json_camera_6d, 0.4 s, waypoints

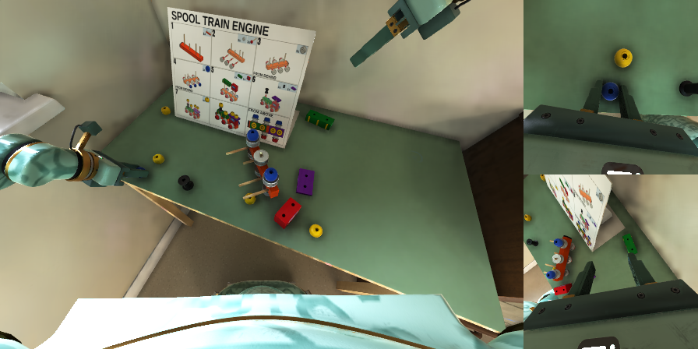R 207 -241 343, -36 14 92, 70 -61 37, 58. L -357 -11 506, 24 6 97, 88 41 -24, 29. Base. Camera 447, 0 -51 -86
{"right": {"position": [0.207, -0.241, 0.343], "rotation": [-0.616, -0.778, -0.123, 0.699, -0.612, 0.370], "gripper": 0.058}, "left": {"position": [-0.357, -0.011, 0.506], "rotation": [0.414, -0.909, -0.043, 0.879, 0.412, -0.240], "gripper": 0.029}, "base": [0.000, 0.000, 0.000]}

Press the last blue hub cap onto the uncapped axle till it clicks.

{"right": {"position": [0.207, -0.241, 0.343], "rotation": [-0.616, -0.778, -0.123, 0.699, -0.612, 0.371], "gripper": 0.058}, "left": {"position": [-0.340, -0.018, 0.490], "rotation": [0.415, -0.909, -0.043, 0.879, 0.412, -0.240], "gripper": 0.019}, "base": [0.000, 0.000, 0.000]}
